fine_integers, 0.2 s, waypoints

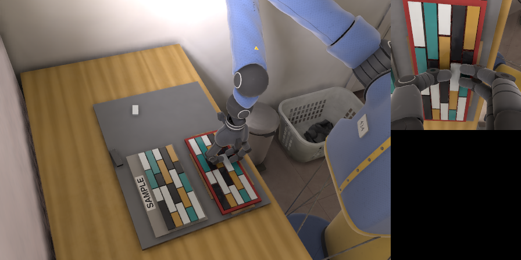R 527 -81 31, 0 0 -100, -93 -37 0, 14, tips 0 -20 159, 15 16 160, -15 16 160. Base. Camera 742 637 1033, -9 -64 -76, -100 3 9
52712,-8085,3144,25989,-17582,-11,1383,0,-1994,15901,1517,1638,16034,-1517,1640,16022,0,0,0

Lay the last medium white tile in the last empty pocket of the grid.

52680,-8133,2879,26050,-17444,-91,0,0,-1557,15690,1517,1321,15881,-1517,1331,15862,20,-54,-6
